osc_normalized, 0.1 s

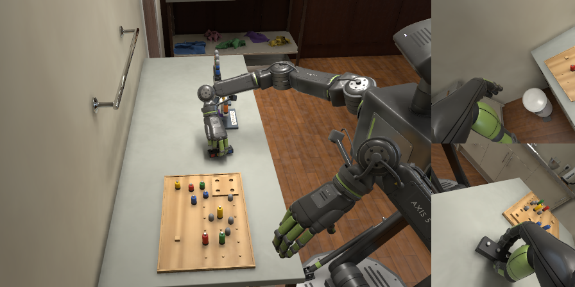R 430 -463 28, 0 2 -100, -6 100 2, 24, tips 15 27 124, 24 66 125, 6 66 125, -10 43 56, -22 42 51. L 456 223 336, 0 0 -100, -100 0 0, 96, tips 15 12 123, 21 -106 124, 4 -106 125, -13 -107 122, -28 -104 102. Base. Camera 758 646 949, -21 -76 -61, -96 28 -1

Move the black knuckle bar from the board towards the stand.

[0.000, 0.005, -0.021, -0.004, 0.005, 0.001, 0.81, 0.000, 0.000, 0.000, 0.000, 0.000, 0.000, 0.000, 0.000, 0.000, 0.000, 0.000, 0.000, 0.000, 0.000, 0.000, 0.000, 0.000, 0.000, 0.000, 0.000, 0.000, -1.00, 0.000, 0.000, 0.000, 0.000, 0.000, 0.000, 0.000, 0.000, 0.000, 0.000, 0.000, 0.000, 0.000, 0.000, 0.000, 0.000, 0.000, 0.000]
